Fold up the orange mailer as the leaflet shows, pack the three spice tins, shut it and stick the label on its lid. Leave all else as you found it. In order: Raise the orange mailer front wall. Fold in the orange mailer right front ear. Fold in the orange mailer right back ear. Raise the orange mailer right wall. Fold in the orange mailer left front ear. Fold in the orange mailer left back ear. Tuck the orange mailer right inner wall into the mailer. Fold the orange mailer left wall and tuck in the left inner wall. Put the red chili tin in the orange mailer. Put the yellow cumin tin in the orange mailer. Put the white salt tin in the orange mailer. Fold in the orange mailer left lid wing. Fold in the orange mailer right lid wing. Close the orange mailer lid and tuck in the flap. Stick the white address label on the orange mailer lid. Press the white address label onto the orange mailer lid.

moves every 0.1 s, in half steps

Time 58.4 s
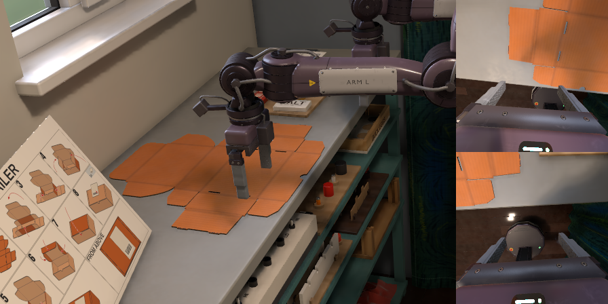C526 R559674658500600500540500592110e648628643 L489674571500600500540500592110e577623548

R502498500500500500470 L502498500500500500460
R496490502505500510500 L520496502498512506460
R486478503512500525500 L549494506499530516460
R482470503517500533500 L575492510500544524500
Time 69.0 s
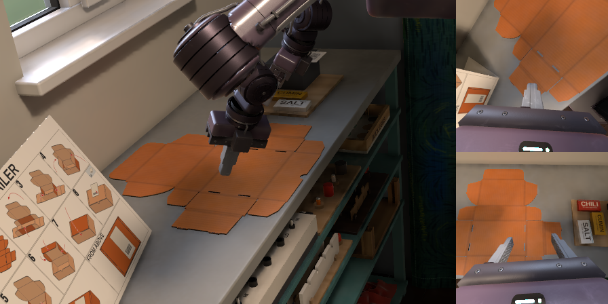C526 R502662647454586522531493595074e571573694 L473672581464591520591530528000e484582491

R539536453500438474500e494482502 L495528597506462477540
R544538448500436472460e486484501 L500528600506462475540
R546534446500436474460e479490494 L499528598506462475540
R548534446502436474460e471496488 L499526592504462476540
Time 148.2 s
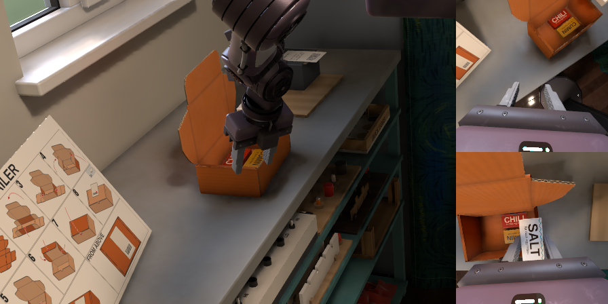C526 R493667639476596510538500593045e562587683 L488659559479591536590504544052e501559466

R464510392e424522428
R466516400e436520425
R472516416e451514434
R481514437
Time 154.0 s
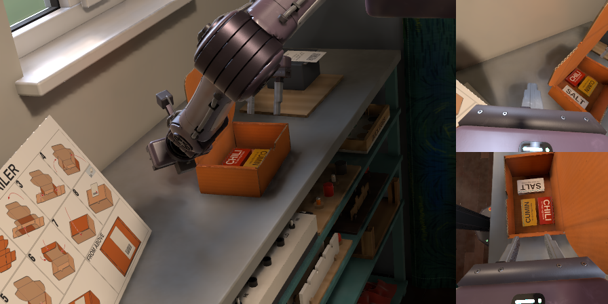C526 R496673648485590460407500536052e570574694 L447665587467558575591500541000e493579479

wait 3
R504498498
hold
L504498502
hold
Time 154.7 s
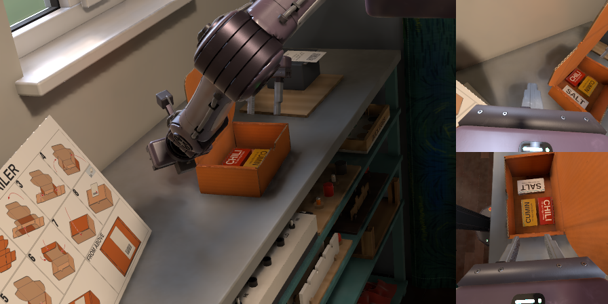C526 R496673648485590460407500536052e570574694 L447665588467558575591500541000e492579479

hold
R502514500 L500498498
R502528500 L500498500
R502528500e481510489 L505498512
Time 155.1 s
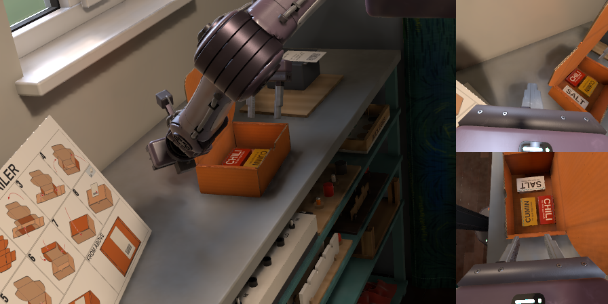C526 R496677648485590460407500536052e569575693 L447665588467558575591500541000e492579479

R502520500 L514498525
R502514502 L520498525
R504518502 L525500518
R504522502 L531502510
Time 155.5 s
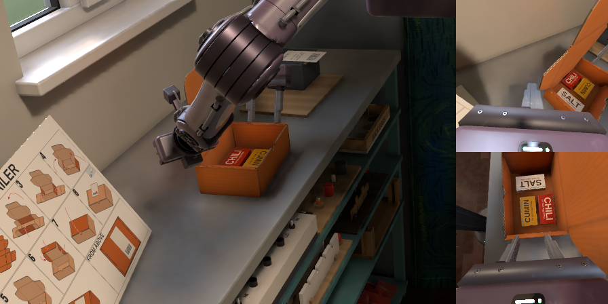C526 R496678647484590459407500536052e568576692 L451665592467558575591500541000e492581481

R504524504 L532502502
L536502503500500500500
R506524504 L539502509e500500500
L541502517
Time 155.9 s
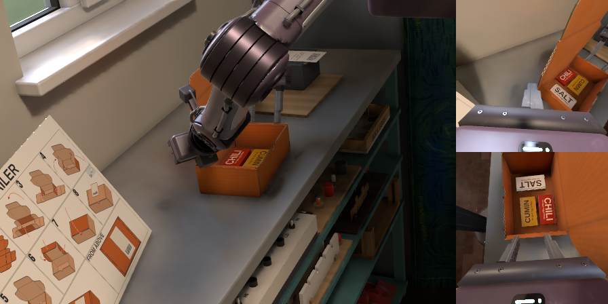C526 R496678647484590459407500536052e568576692 L458666591466558574591501542000e493581480

L538502523
L536502527
L532502532
L527502536
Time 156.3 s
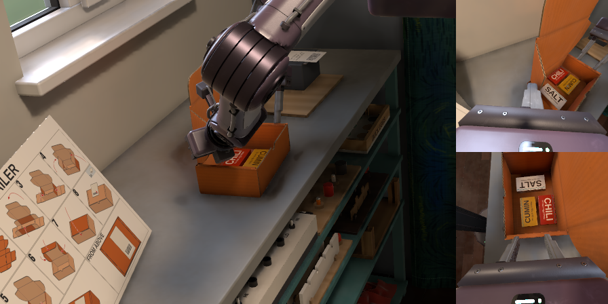C526 R496678647484589458407500536052e568576692 L465666596466557574591500541000e493584481

L523502540
L515502543
L509502543
L505502542
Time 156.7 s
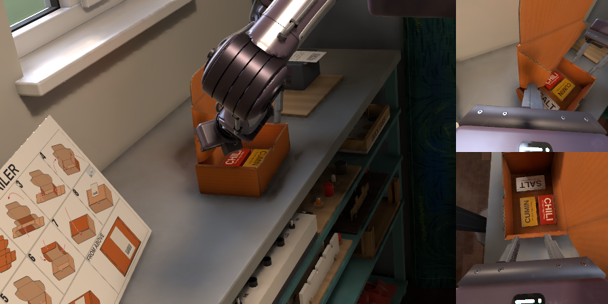C526 R496678647484589458407500536052e568576692 L468667605466557574591501541000e492589487

L501502540
L493500537
L486500531
R506524504506500498500 L478500526
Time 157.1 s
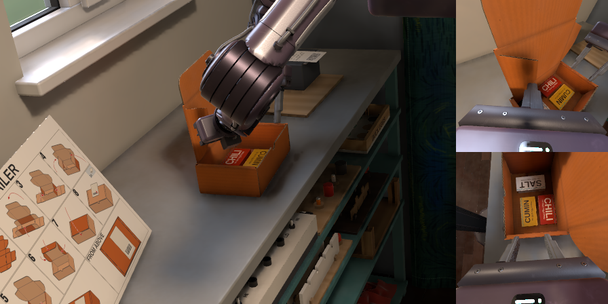C526 R496678647484589458407500536052e568576692 L467667612466558574591501541000e491593492

L474500522e485502519
L481498513
L496498504
R506524502 L518498495
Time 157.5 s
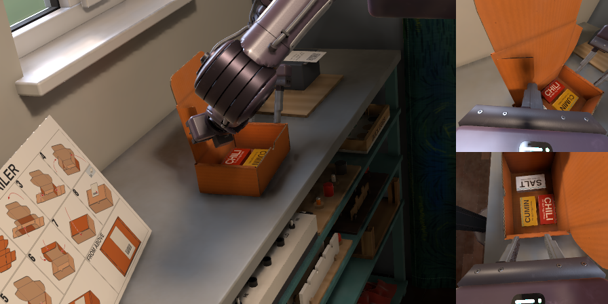C526 R496678647484590459407500536052e568576692 L464667615466558574591500541000e489593494

L537496487
L555492480
L566488473
L566484469
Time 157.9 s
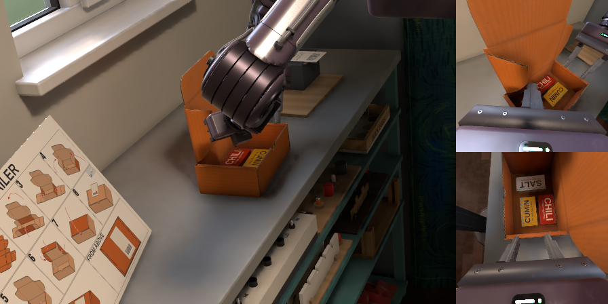C526 R496678647484590458407500536052e568576692 L475665610466558575591500541000e492593489

L554484468
L533490479
L514496493
L502498498
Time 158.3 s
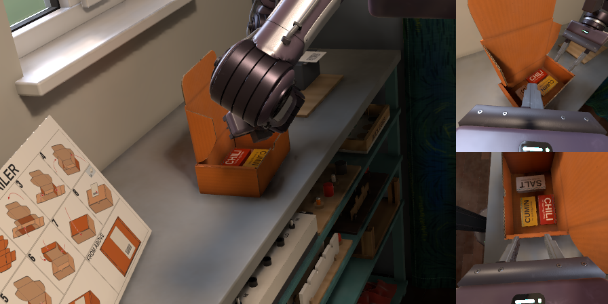C526 R496678647484590459407500536052e568576692 L483663605466558574591500541000e494591485

hold
hold
L502500502
R506518504504500498460 L498502498500502500540
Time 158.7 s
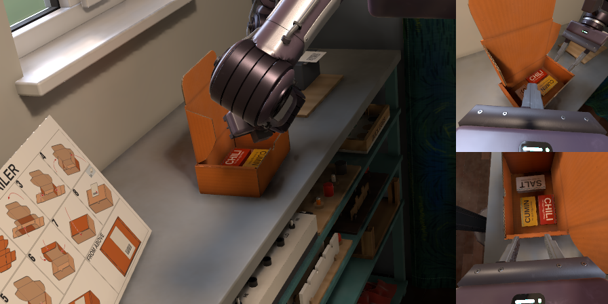C526 R496678647484590458407500536052e568576692 L483663605467557575591500541000e494591485

R504488506502504500460 L482512477492512499540
R499456512500510502460 L466522454484522499540e485450481
R481448536489528513500 L466526446476536500540
R471466560476546522460 L472528450468546500540
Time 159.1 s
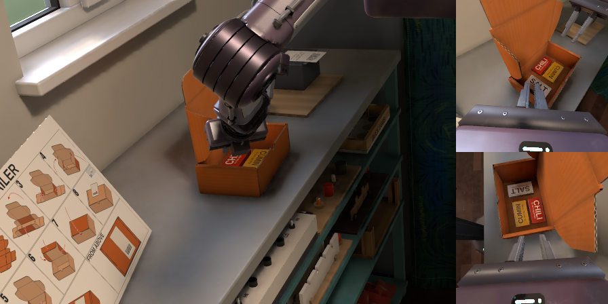C526 R492671653472586457414497550023e575574695 L476668596482568571598505520016e492582481

R470480577470554526469 L488522471464550499540
R466482583472556528500 L502516494462552499540
R461484571472554528500 L507512508464550499540
R458484553474550526500 L505510508468544498500
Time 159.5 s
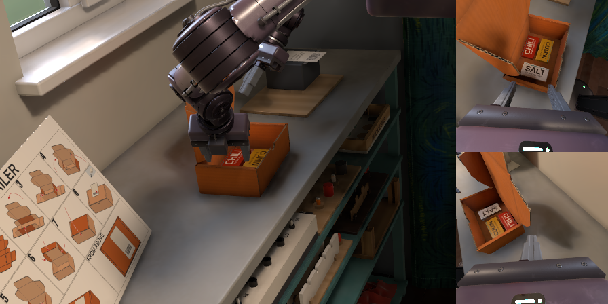C526 R484667669438567459442497581000e591579697 L476672595506585552598504481074e485580489

R462488531479540520500e519522492 L502508502474534498500
R473490510485530515500 L500506496482524499500
R484492499493518509500 L500504494490514499500
R496496496498506504500 L504502494496506500500
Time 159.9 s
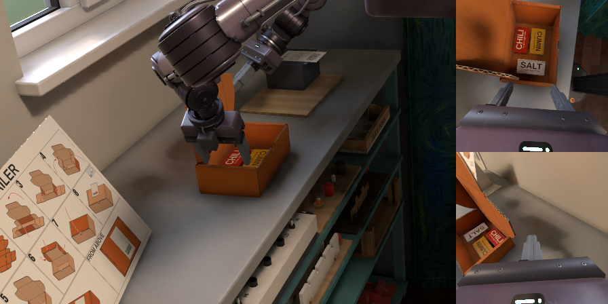C526 R478665672426558466459500591000e594582696 L475673594515590540594500466078e479580498

L504500498498504500500
hold
hold
hold
